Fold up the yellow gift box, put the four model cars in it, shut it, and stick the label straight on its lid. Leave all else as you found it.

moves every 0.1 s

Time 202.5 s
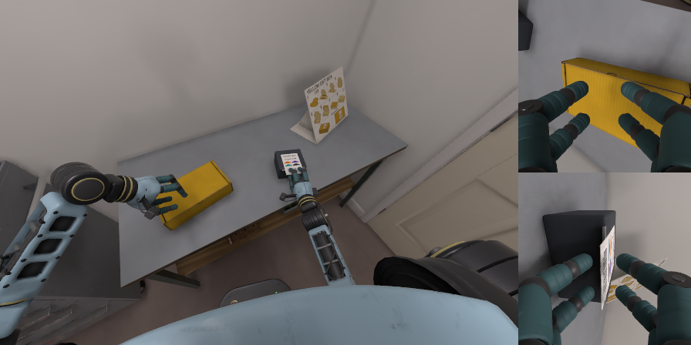C553 R538643358487517598497402517022t519481631i519519631m481519631r481481631e558616231 L437615315537587534437550441030t518523631i519477631m481477631r481523631e390594230 E488553

Rt500505500i500495500m500494500r500505500
hold
Rt500505500m500494500r500505500
Rt500505500i500495500m500494500r500505500
Rt500505500i500495500m500494500r500505500
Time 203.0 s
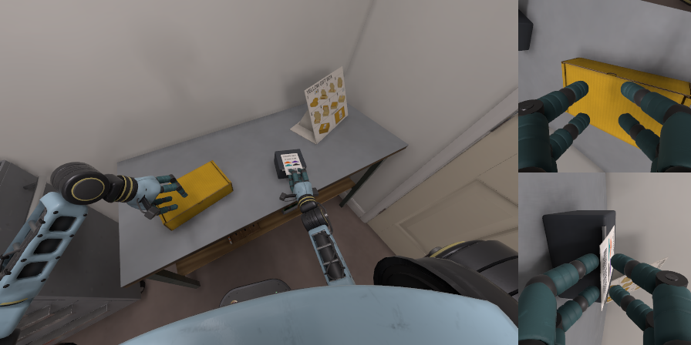C553 R538643358487517598497402517009t519488631i519513631m481511631r481487631e558616231 L437615315537587534437550441030t518523631i519477631m481477631r481523631e390594230 E488553

Rt500505500i500495500m500494500r500505500
Rt500505500i500495500m500494500r500505500
Rt500505500i500495500r500505500
Rt500504500i500495500r500505500
Rt500503498i500495498m500494497r500505498
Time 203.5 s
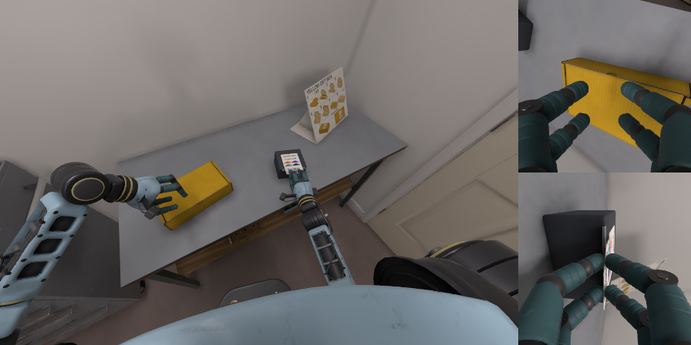C553 R538643358487517598497402517000t519494632i519508632m481507632r481493632e558616231 L437615316537587534437550441030t518523631i519477631m481477631r481523631e390594231 E488553

Rt500509495i500487493m500484492r500513493
Rt500514491i500479487m500476485r500521487
Rt500515492i500479487m500476485r500522487
Rr500521487
Rt500514493
hold
Rm500477486
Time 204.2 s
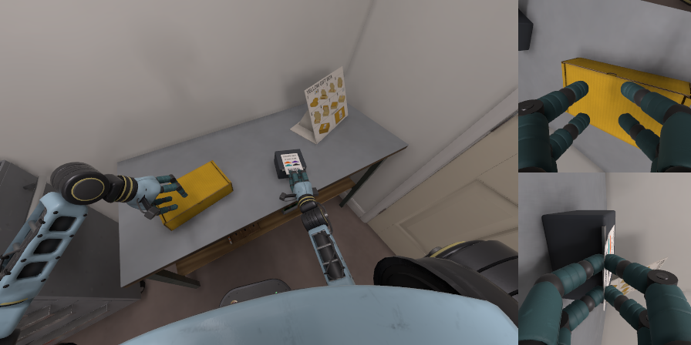C553 R538643358487517598497401517000t519495630i519506630m481505631r481494630e558616231 L437615315537587534437550441030t518523631i519477631m481477631r481523631e390594230 E488553

R501498498
R501496497
R501493496
R501490495
R501487494
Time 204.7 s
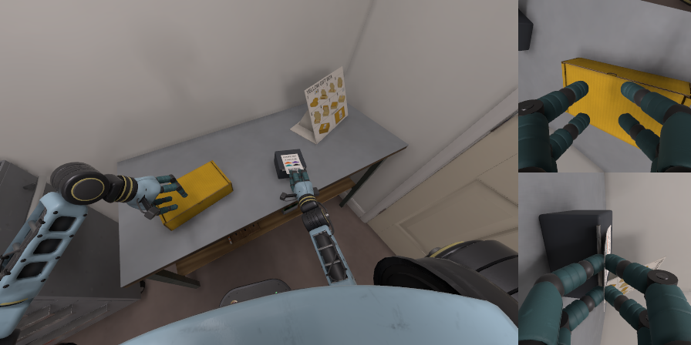C553 R538641358487518598497402517000t519495630i519506630m481505631r481494630e559615230 L437615315537587534437550441030t518523631i519477631m481477631r481523631e390594230 E488553

R501485494
R501481493
R502475492
R502470490
R502468488
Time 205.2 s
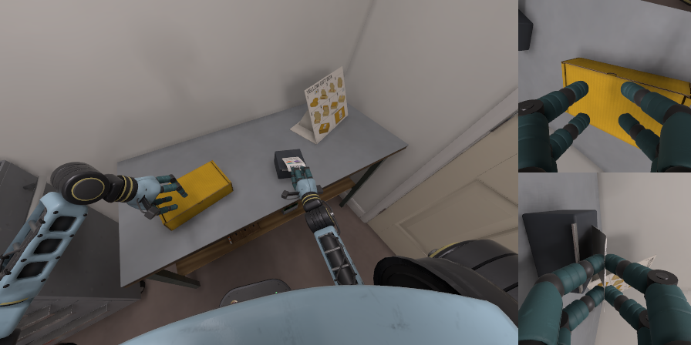C553 R539632355487518598497402518000t519495630i519506630m481505631r481494630e563614227 L437615315537587534437550441030t518523631i519477631m481477631r481523631e390594230 E488553

R502475490
hold
hold
hold
hold
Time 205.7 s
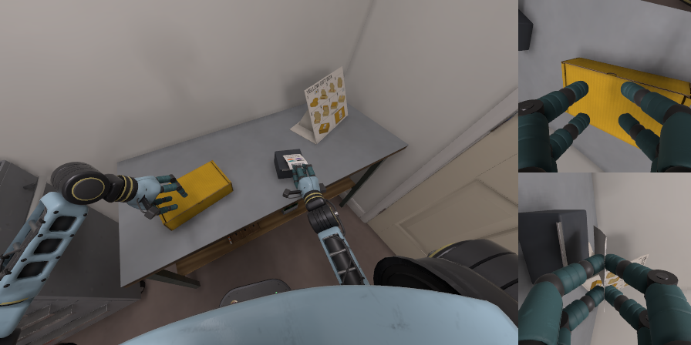C553 R539627353487518598497402517000t519495630i519506630m481505631r481494630e566613225 L437615316537587534437550441030t518523631i519477631m481477631r481523631e390594231 E488553

hold
hold
hold
Re505500502
Re509500503
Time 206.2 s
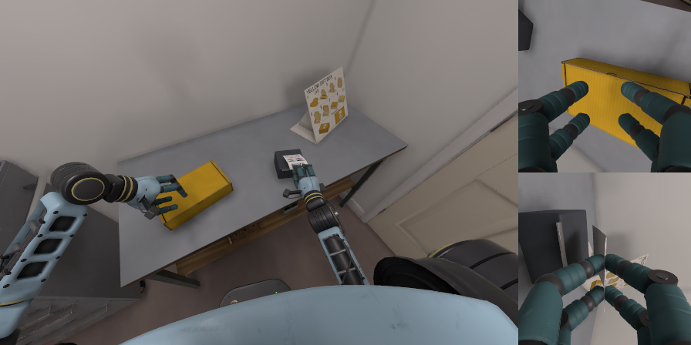C553 R539627353487517598497402517000t519495630i519506630m481505631r481494630e566613225 L437615316537587534437550441030t518523631i519477631m481477631r481523631e390594231 E488553

R491499498500497500500 L494501506502501498500
R468498493498489499500e528499513 L476505523507503492500
R445496488497481498500 L458509540513504485500
R429496485495475498500 L445512552517505481500
R423497483495473498500 L447512549517504482500
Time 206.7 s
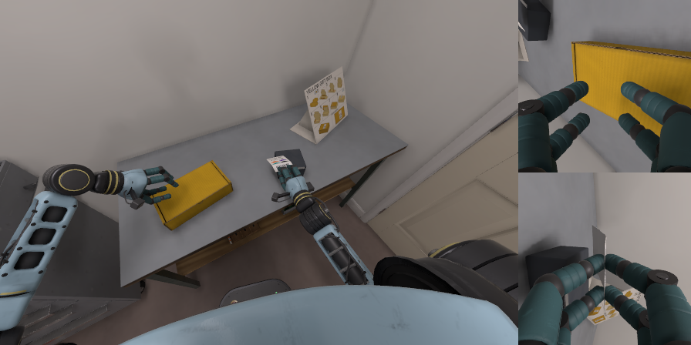C553 R521626350469521593492402519000t519495630i519506630m481505631r481494630e576613231 L425617328552575542443566451030t518523631i519477631m481477631r481523631e391595231 E488553

R421497482495472498500 L463508534513502488500
R421497482495473498500
R421497481496477498500 L494500505
R421497481496482498500
R419496481498488499500
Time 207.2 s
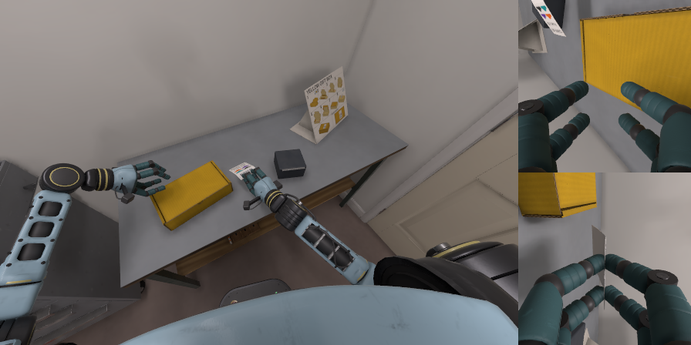C553 R489625343443527578484404521000t519495630i519506630m481505631r481494630e579615249 L418619334558567547448574458030t518523631i519477631m481477631r481523631e393597234 E488553

R417495481e445512517
R416495481499496500500e435510507 L500500499
R417495481
R417494481
R427494483e437495500
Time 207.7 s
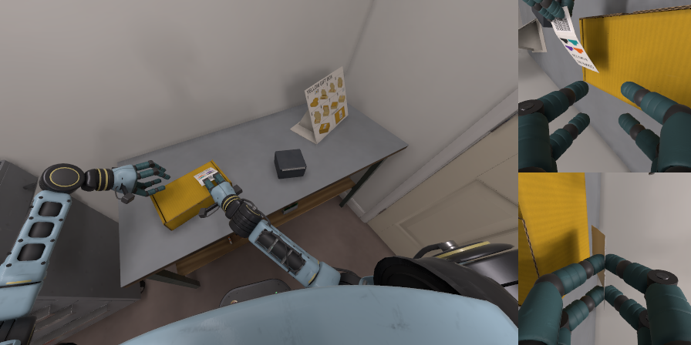C553 R456624336441528575483404522000t519495630i519506630m481505631r481494630e554618251 L418619334558567547448574458030t518523631i519477631m481477631r481523631e393597233 E488553

R450495487
hold
hold
hold
hold
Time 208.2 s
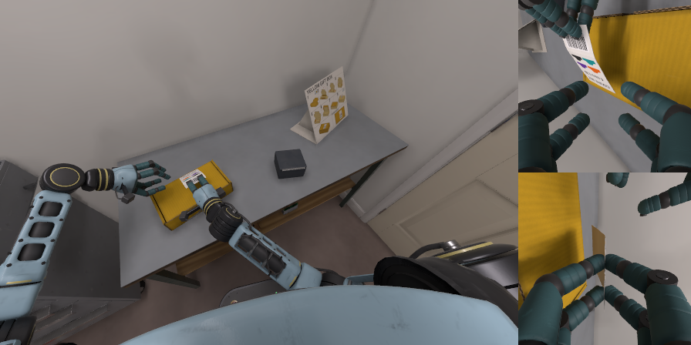C553 R447623333440528575482404522000t519495630i519506630m481505631r481494630e544617251 L418619334558567547448574458030t518523631i519477631m481477631r481523631e393597233 E488553

R498512502497499498500e499499509
R495525505494499495500e500499520 L502500501
R496532506491500493500e498498524 L510505512
R498532505489500491500t500512493 L520511526
R499525502488500491500 L531518534
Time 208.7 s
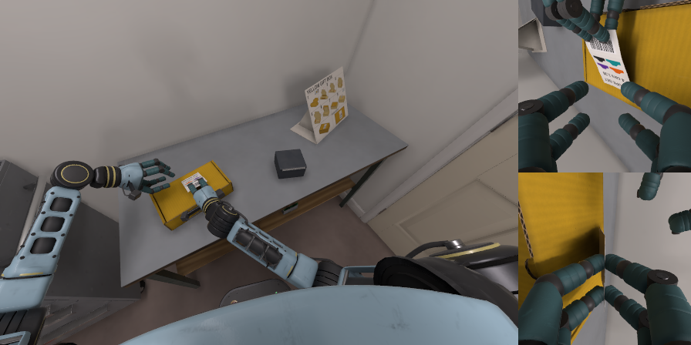C553 R445633335443539572475408531000t519495630i519506630m481505631r481494630e544617257 L422621339558567547448575458030t518523631i519477631m481477631r481523631e395597237 E488553

R500518501488500490500e495496521 L538523535
R500511500488500491500e496495522 L538527531
R501506499490500492500e497495522 L534529525
R501503499493499494500 L525529517
L516526510
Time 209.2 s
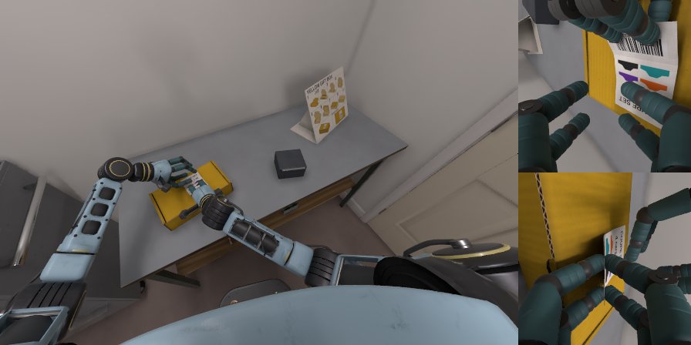C553 R445638335447555565465416542000t519495630i519505630m481505631r481494630e542615264 L434632350558567547448575458030t518523631i519477631m481477631r481523631e403601247 E488553

L509523505
R502499499499500500500 L504520501
L502521500
L501521499
R501498499500500500500 L502518499t500504501
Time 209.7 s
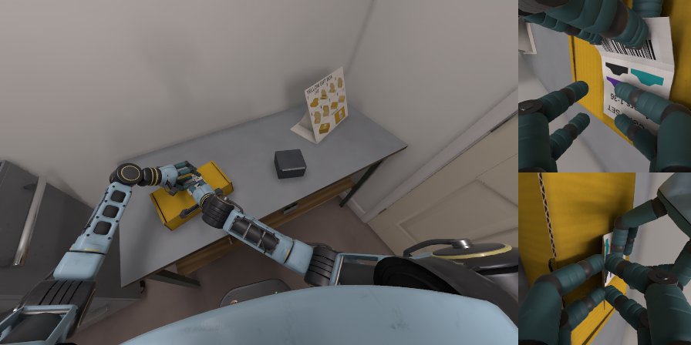C553 R445638336448556564465417543000t519494630i519505630m481505631r481494630e542615266 L435639352558566547448575458022t519515629i519477631m481477631r481517629e406603249 E488553

Lt500508502r500506502
Lt500512503r500510503
Lt500515504r500514504
L503509500t500517505r500516505
Lt500520505r500518506
Rt500506498i500490495m500487494r500511495 Lt499522505r500520506
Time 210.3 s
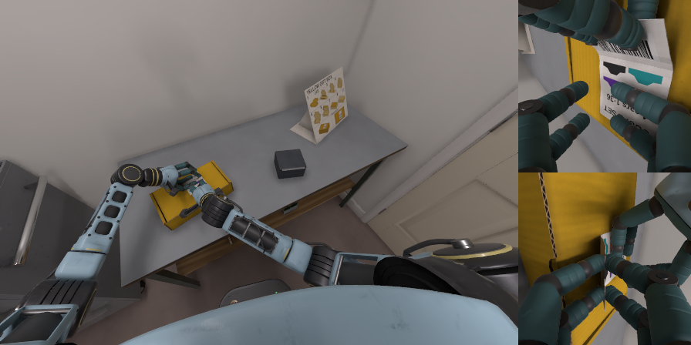C553 R445639336448556564464417544000t519494630i519505630m481505631r481494630e541615266 L435640352557567547448575458020t519514628i519477631m481477631r481514628e406603250 E488553

Rt500501500i500501500m500501500r500501500 Lt499523505r500522506
Rt500498500i500502500m500502500r500498500 Lt499524505r500523505
Rt500496500i500504500m500504500r500496500 Lt499526504r500524504
R501498499t500493499i500507500m500509499r500493499 Lt499526504r500525504
Rt500493500m500508500r500494499 Lt499527504r500526504
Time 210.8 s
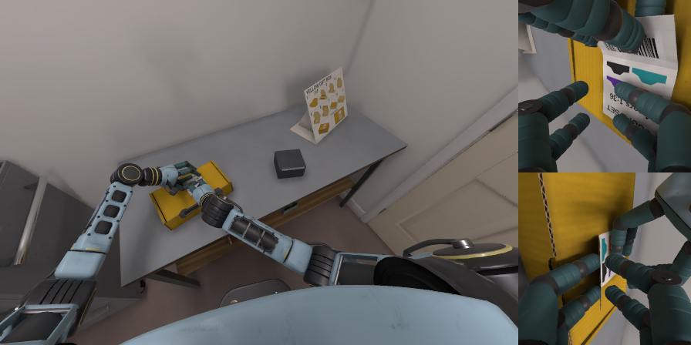C552 R445638336448556564464417543005t519488631i519510630m481509631r481488632e541615267 L435639352557566548448575458024t519517630i519477631m481477631r481517630e406603250 E488553

Rt500494500i500505501r500495499 Lt499528503r500527504
Lt499529503r500528503
Lt499530502r500529503
Ri500499500m500498500r500502499 L502515499499501500500t499530502r500529503
Rt500505499i500494498m500493498r500508498 Lt499530502r500530502
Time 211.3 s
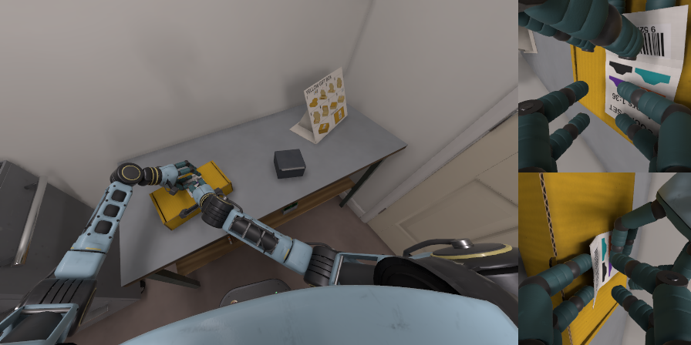C552 R445638336448556564465417543016t518482631i519514631m481514631r481482631e541615267 L435639353557566548448575458026t519520630i519477631m481477631r481519630e406603250 E488553

Rt500509497i500489496m500489496r500513496 Lt499531502
R501499499i500490496m500490496 L501516498r500530502
R502499498499500499500t500505498i500494498m500495498r500508497 Lt499531501r500531501
R504498495t500502500i500500501m500500501r500503499 Lt499532501
R506498492499500499500t500501501i500503502m500502502r500501500 Lt499532501r500532502
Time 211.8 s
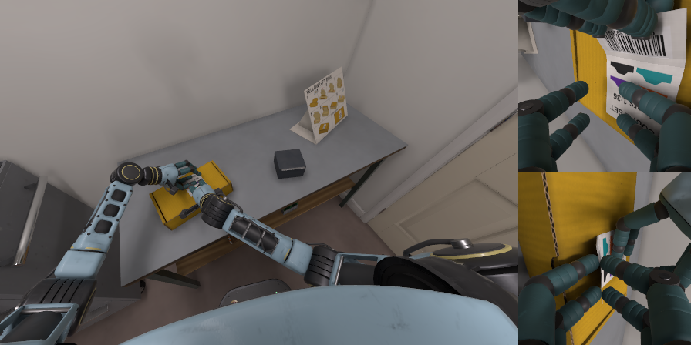C553 R445638336448557564464418544000t518488630i519504628m481505628r481489630e541615266 L435638353558566548449575458028t519521630i519477631m481477631r481521630e406603250 E488553

R508498490t500501500m500503502r500501500 Lt499532501r500532502
R510498487 Lt499533501
R512497485t500503499i500501501m500501501r500504498
R513497484t500499500i500507501m500506501r500500499 Lr500533501
R510499488t500497500i500508501m500508501r500496500 Lt499533501r500533501
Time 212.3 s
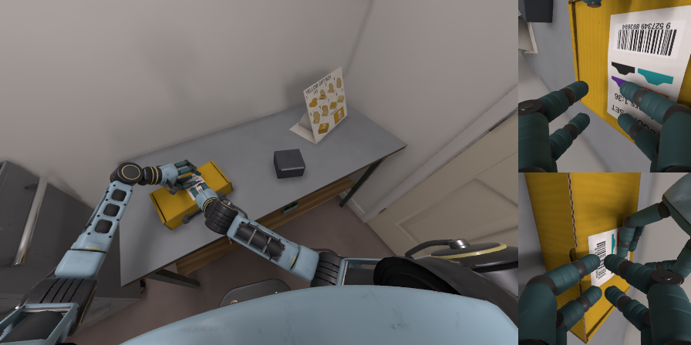C552 R448637331448557564464418544004t518488631i519508630m481508630r481489630e544616263 L434638353557566548448575459029t518522631i519477631m481477631r481522631e405603251 E488553

R508496489500500501500
R510490491501500501500t500498500 Lt499533500
R512483495502500502500
R518476505503500502500
R527471518504500503500 Lr500533500
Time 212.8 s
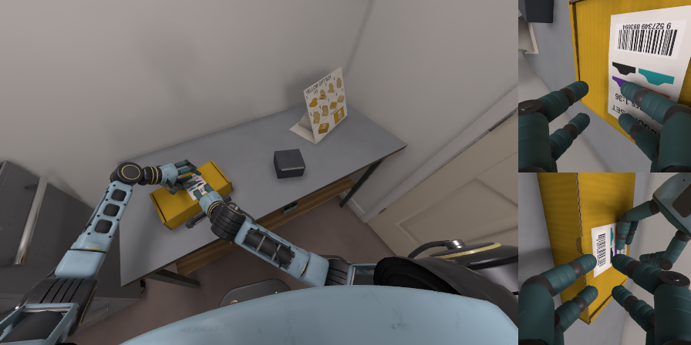C552 R454632327447555565465416542013t518485631i519515631m481515631r481485631e550618260 L435638353558566548448575459029t518523631i519477631m481477631r481523631e405603251 E488553

R527473523
R519482518
hold
R501499505
Lt500532500
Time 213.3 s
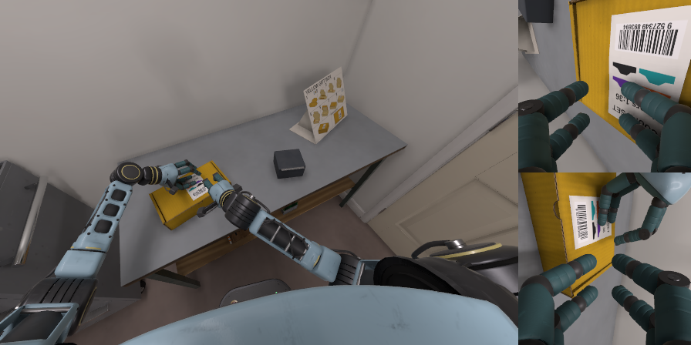C552 R461625333446552566467414540013t518485631i519515631m481515631r481485631e555618263 L435638353558566548448575459030t518523631i519477631m481477631r481523631e405603251 E488553

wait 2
Lr500532501
R497502503
R496502504
R496503505
hold
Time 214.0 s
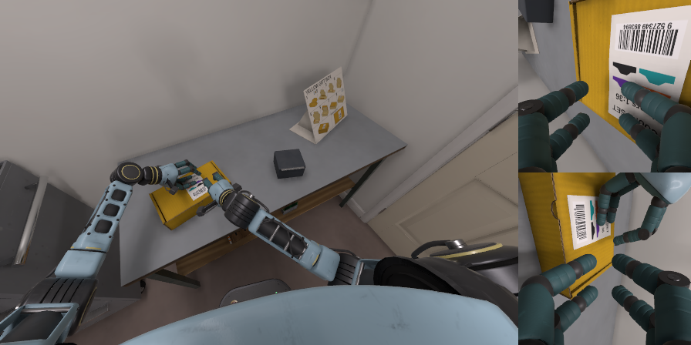C552 R460625333446552566467414540013t518485631i519515631m481515631r481485631e555618263 L435638353558566548448575459030t518523631i519477631m481477631r481523631e405603251 E488553

hold
hold
R513493518501500501500t500495500i500506500m500505500r500494500 L499512498
R527485532t500483500i500518500m500517500r500483500 L499506498
R534481540t500478500i500522500m500522500r500478500 L499499498
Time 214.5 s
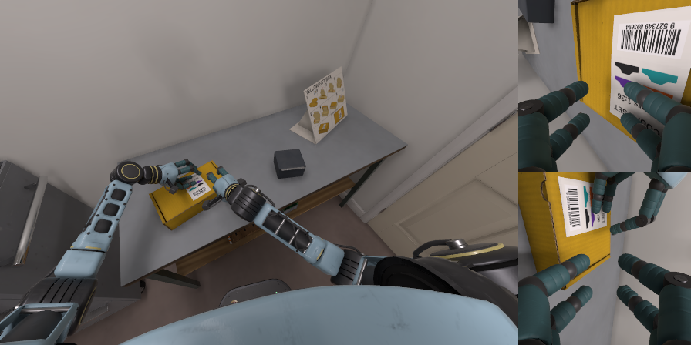C553 R466623339445551567468414539034t519474631i519525631m481524631r481475631e557617265 L435637353558566548448575459034t518527631i519477631m481477631r481526632e405603251 E488553

R530483536501500500500 L500495496t500517501i500502499m500501500r500516501
R519489523i500510500 L503494490t500496499i500507498m500506499r500494498
R509494511 L507496485t500484497i500515495m500514496r500478494
L508504486t500475493i500523490m500523491r500467488
L507515491t500478492i500523489m500524489r500469486
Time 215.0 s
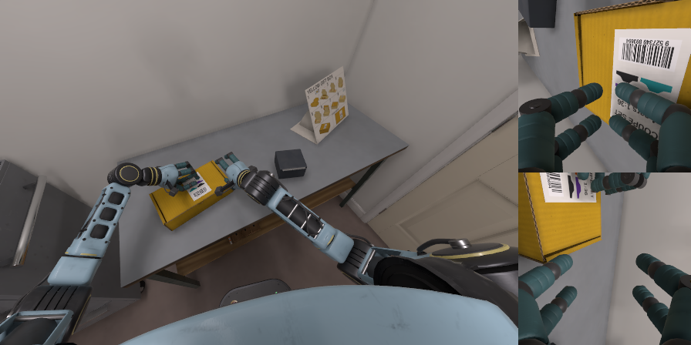C553 R473619346445550567468414539060t518462631i519538631m481538631r481462631e564615269 L438636348558567547448574458002t518513627i519494625m481493626r481507626e405603246 E488553

L504517496t500506502i500487504m500488504r500511503
L502510499
L500495499i500481507
L501484498r500508502
L506483492t500505502r500506502
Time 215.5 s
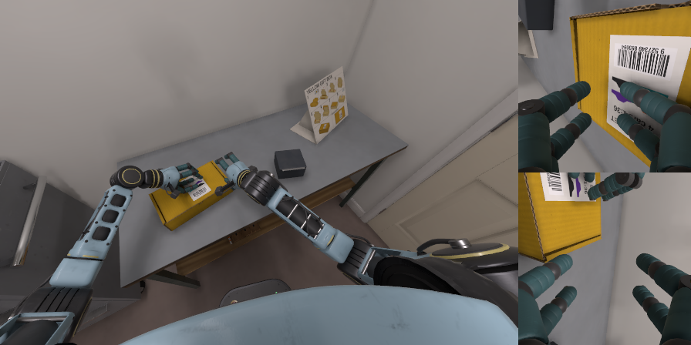C553 R473619346446550567468414539060t519462631i519538631m481538631r481462631e564615269 L438637348558567547448574458028t518523631i519478631m481478631r481522631e405604245 E488553

L511488486t500501500
L511504486r500501500
L508517491
L504518496
L502511498
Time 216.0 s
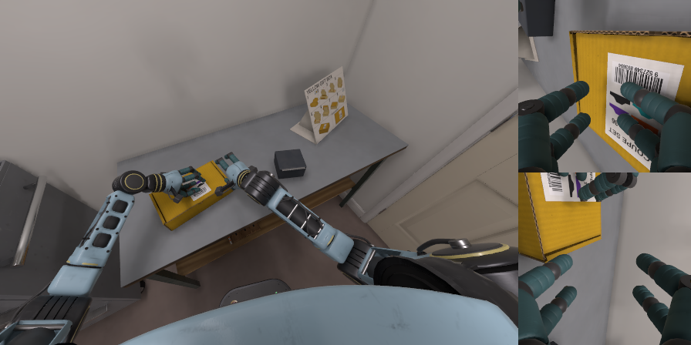C553 R473619346446550567468414539060t519462631i519538631m481538631r481462631e564616269 L441639345558567547448575458028t518522630i519478631m481477631r481520630e405605242 E488553

L501496499
L503487498
L507483493t500503501r500505501
L511488486r500502501
L511503486
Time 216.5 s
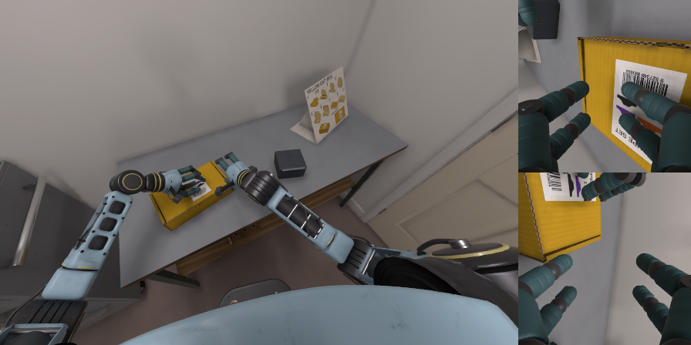C553 R473619346446550567468414539060t518462631i519538631m481538631r481462631e564615269 L443635342558567547448574458030t518523631i519478631m481477631r481524631e404604240 E488553

L507517491
L504518496
L502511499
L501496499
L500484499
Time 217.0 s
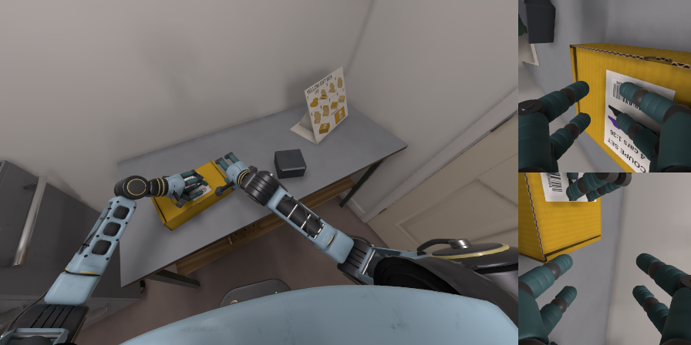C553 R473619346446550567468414539060t519462631i519538631m481538631r481462631e564615269 L444638341558567547448574458029t518522631i519478631m481477631r481521631e405605239 E488553

L495470495r500504501
L488459489
L477449481r500501500
L468445475e476484483
L461447471r500500499
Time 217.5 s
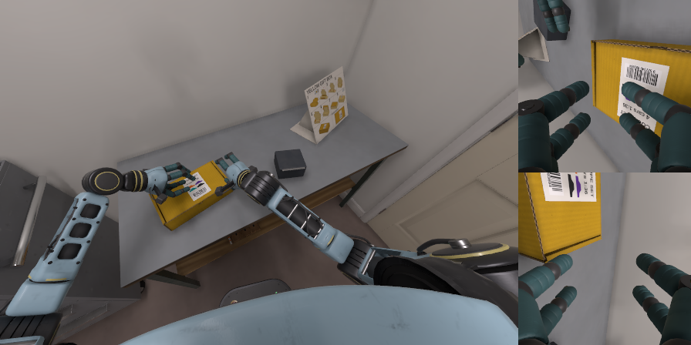C553 R473619346445550567468414539060t518462631i519538631m481538631r481462631e564615269 L436621335557567547448574458030t518524631i519478631m481477631r481524631e398601235 E488553

L461454471
L472469478
L485483487
Lt500499500
hold
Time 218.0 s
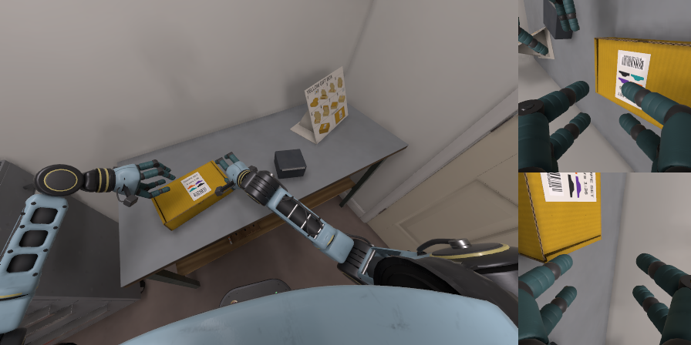C553 R473619346446550567468414539060t519462631i519538631m481538631r481462631e564615269 L427611329558567547448574458029t518523631i519478631m481477631r481523631e392596229 E488553

hold
hold
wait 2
R503499498
R504498497
R504498496
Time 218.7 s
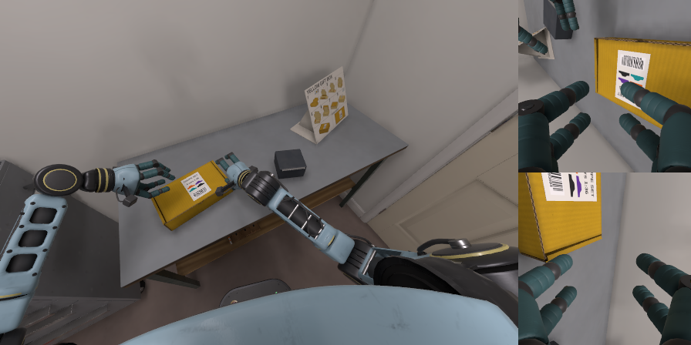C553 R473619345446550567468414539060t518462631i519538631m481538631r481462631e564616269 L427611328558567547448574458029t518523631i519478631m481477631r481523631e392596229 E488553

R503498497
hold
hold
hold
hold
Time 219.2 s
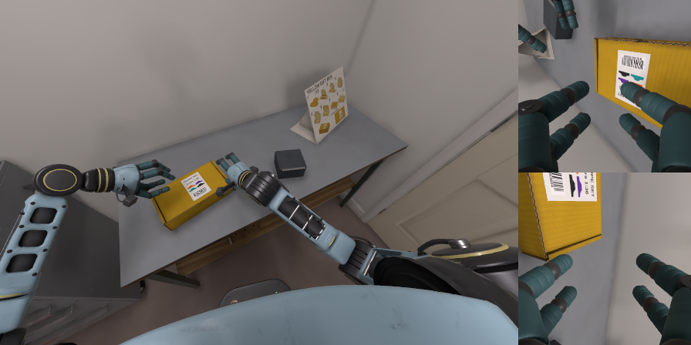C553 R474619345446550567468414539060t518462631i519538631m481538631r481462631e565616269 L427611329558567547448574458029t518523631i519478631m481477631r481523631e392596229 E488553

hold
hold
hold
hold
hold
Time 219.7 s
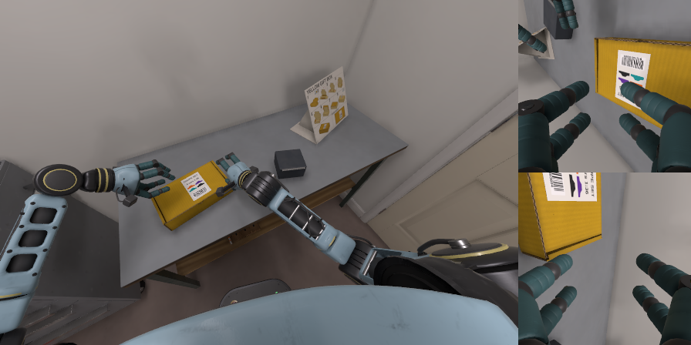C553 R474619345446550567468414539060t519462631i519538631m481538631r481462631e565616269 L427611329558567547448574458029t518523631i519478631m481477631r481523631e392596229 E488553

done
